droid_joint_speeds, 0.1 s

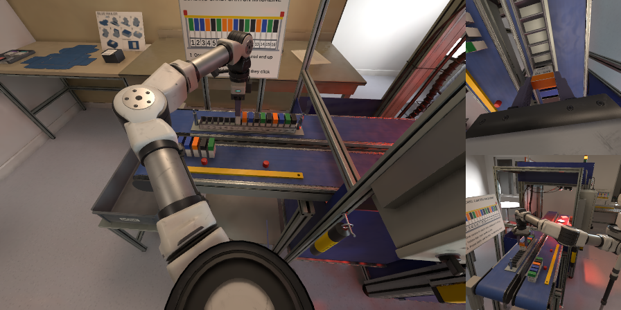R joints -41 106 91 74 74 94 -124, 841 35 994, -1 0 -100, 100 2 -1, 43. Torso joints 605. Base. Camera 248 6 1394, 66 5 -75, 8 -100 0

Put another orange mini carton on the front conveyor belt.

[-0.42, 0.13, -0.16, 0.55, -0.14, 0.01, -0.17, 0.66, 0.000, 0.000, 0.000, 0.00]
